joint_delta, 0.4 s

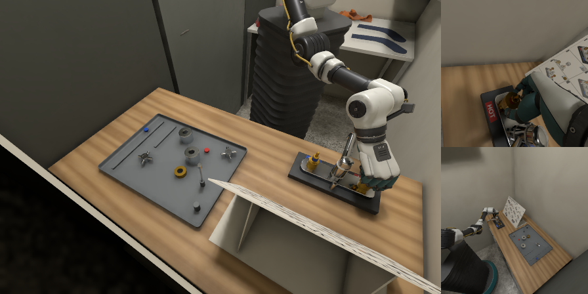R joints 43 0 53 -1 -58 12, 675 -222 78, 2 12 -99, 99 -16 1, 23, tips 16 19 124, 14 70 125, 6 45 69, -10 42 61, -22 41 56. Torso joints 448. Base. Camera 804 -705 589, -61 20 -76, 36 93 -4

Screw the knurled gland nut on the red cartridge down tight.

R502500498500498501504t487498499i513503500m500500499r500500500l501500499 B500500500
